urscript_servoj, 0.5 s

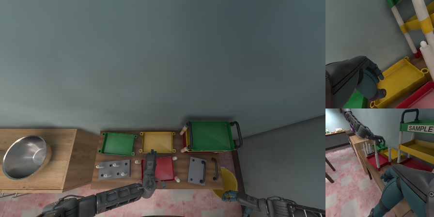R joints 0 79 -94 88 7 37 51, -22 -381 214, -50 36 -78, 69 71 -11, 96, tips 15 -12 123, 21 106 124, 4 106 125, -13 107 122. L joints -3 25 -79 86 -58 -64 109, 237 59 145, 27 0 -96, -96 0 -27, 24, tips 15 -27 124, 24 -66 125, 7 -66 125, -10 -41 66. Torso joints 659. Base. Head 0 69. Camera 216 0 1078, 36 0 -93, 0 -100 0
servoj([-0.0046, 1.3800, -1.6400, 1.5411, 0.1230, 0.6467, 0.8830]) # right
rq_move(0) # right
set_thumb([0.015, -0.012, 0.123]) # right
set_index([0.021, 0.106, 0.124]) # right
set_middle([0.004, 0.106, 0.125]) # right
set_ring([-0.013, 0.107, 0.122]) # right
servoj([-0.0502, 0.4397, -1.3845, 1.4933, -1.0065, -1.1249, 1.9004]) # left
rq_move(192) # left
set_thumb([0.015, -0.027, 0.124]) # left
set_index([0.024, -0.066, 0.125]) # left
set_middle([0.007, -0.066, 0.125]) # left
set_ring([-0.010, -0.041, 0.066]) # left
set_torso([0.659])
set_base([0.000, 0.000, 0.0000])
set_head([0.0008, 1.2000])

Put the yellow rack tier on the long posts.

servoj([-0.0043, 1.3790, -1.6401, 1.5403, 0.1229, 0.6474, 0.8835]) # right
servoj([0.0154, 0.2117, -1.4044, 1.0246, -1.1797, -1.0462, 2.1735]) # left
rq_move(191) # left
set_index([0.024, -0.067, 0.126]) # left
set_base([0.000, 0.000, 0.0002])
set_head([-0.0021, 1.2000])
